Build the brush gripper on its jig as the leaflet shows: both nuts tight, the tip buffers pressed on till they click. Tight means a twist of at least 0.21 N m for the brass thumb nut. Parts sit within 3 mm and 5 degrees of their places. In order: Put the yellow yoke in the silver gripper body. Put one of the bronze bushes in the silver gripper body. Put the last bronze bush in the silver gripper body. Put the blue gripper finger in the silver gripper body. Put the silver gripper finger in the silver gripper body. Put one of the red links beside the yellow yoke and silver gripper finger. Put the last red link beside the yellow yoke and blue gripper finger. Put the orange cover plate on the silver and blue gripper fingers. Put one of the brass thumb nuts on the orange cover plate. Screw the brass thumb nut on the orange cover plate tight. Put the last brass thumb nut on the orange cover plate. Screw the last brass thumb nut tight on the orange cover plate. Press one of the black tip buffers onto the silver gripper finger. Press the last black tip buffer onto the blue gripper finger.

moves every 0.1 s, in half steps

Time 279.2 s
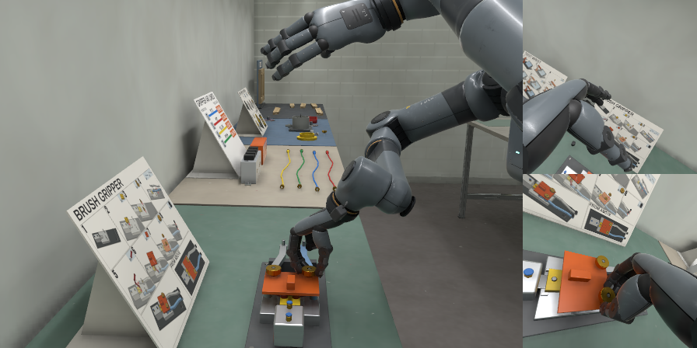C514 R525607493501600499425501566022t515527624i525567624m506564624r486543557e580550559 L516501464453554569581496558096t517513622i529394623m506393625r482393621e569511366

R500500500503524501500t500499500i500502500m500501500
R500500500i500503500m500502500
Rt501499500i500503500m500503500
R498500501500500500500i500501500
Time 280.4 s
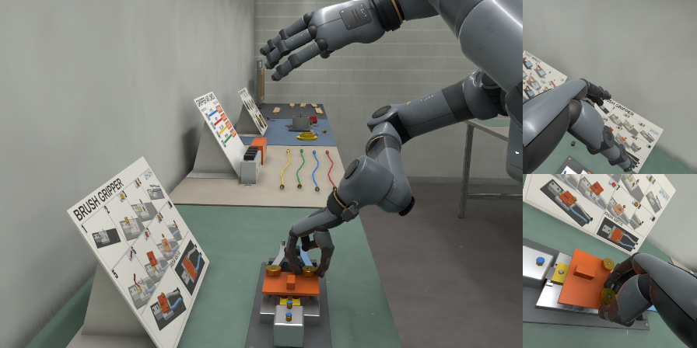C514 R524607493501600500408500538028t516523623i526569624m506568624r486543557e583545566 L516501464453554569581496558096t517513622i529394623m506393625r482393621e569511366

R501498502498400501500
R500500500498400501500
R500500500497402499500m500501500r500499503
R500500500497402499500i500501500m500502500r500498506e509434520
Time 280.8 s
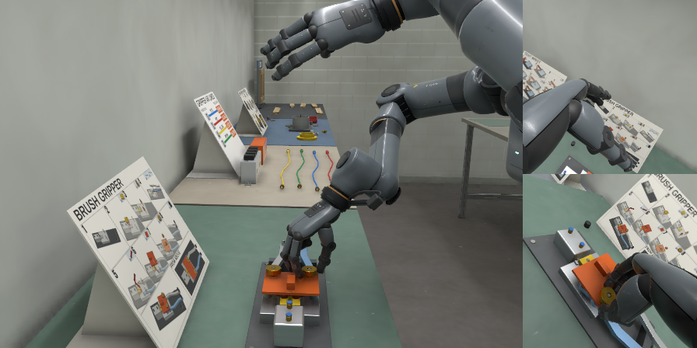C514 R525607493500600501406501466028t516523623i526569624m506568624r487542557e590533576 L516501464453554569581496558096t517513622i529394623m506393625r482393621e569511366

R500500500497406499500r500498506
R500500500497422499500
R499500503499440498500r500500502
R499500503499448498500
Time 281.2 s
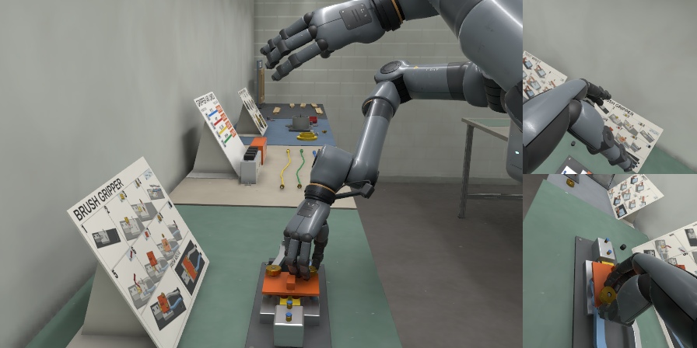C514 R524607493500600501440500420029t516523623i526570624m506568624r487540563e586519576 L516501465453554569581496558096t517513622i529394623m506393625r482393621e569511366

R500500500499450498500
R501500497500450500500t500500501m500503501e470468472
R503500495501450497500i500498500m500504501e486512488
R504500494501448497500i500497500m500505501e493546498
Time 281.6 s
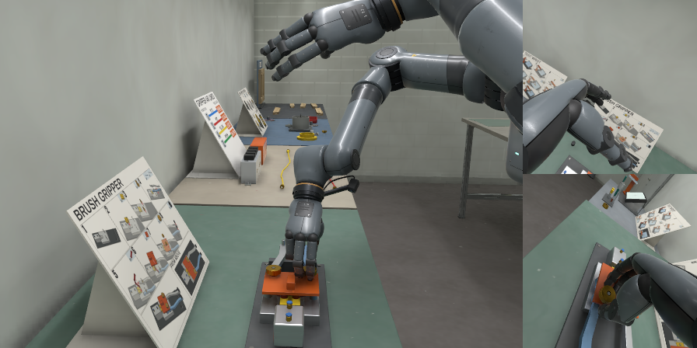C514 R524606493499600500472500404030t516523624i526571624m506569624r487541564e581513571 L517501464453554569581496558096t517513622i529394623m506393625r482393621e569511366

R501500497499450498500t501504500i500497500m500501500r500500503
R500500500499456498500t501506500i500495500
R500498500499464498500t501506500i500498500
Rt500501500i500499500
